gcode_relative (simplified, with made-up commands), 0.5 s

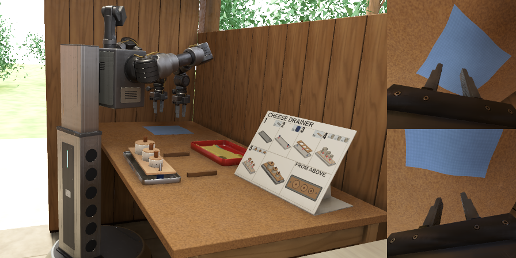R 529 -44 125, 4 1 -100, 100 -4 4, 39. L 526 148 125, 4 1 -100, 100 -3 4, 39. Base. Camera -991 -1479 458, 74 64 -19, 66 -74 6

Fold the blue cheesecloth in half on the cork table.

T1 G91 G1 X-55.9 Y65.4 Z-17.2 A-0.4 B1.5 C-17.9 S39.3
T2 G91 G1 X2.2 Y67.8 Z-16.3 A-0.4 B1.6 C-17.8 S39.1
